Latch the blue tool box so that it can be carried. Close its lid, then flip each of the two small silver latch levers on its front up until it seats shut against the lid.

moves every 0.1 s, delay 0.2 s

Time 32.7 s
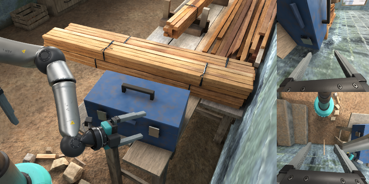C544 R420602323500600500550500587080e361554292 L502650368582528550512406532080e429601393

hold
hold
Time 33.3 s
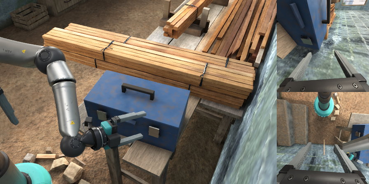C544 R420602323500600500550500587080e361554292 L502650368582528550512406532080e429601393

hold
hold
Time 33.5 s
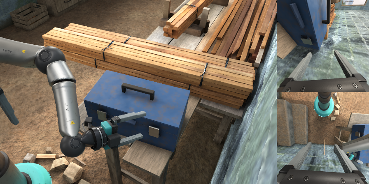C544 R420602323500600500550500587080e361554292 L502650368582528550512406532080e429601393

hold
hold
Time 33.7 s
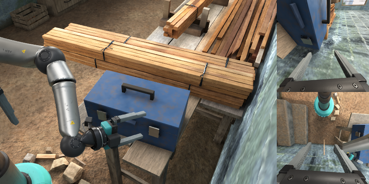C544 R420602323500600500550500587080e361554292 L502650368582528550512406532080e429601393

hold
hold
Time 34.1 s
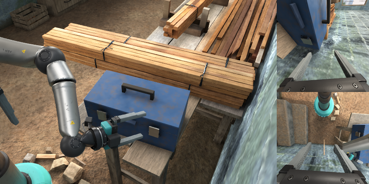C544 R420602323500600500550500587080e361554292 L502650368582528550512406532080e429601393

done
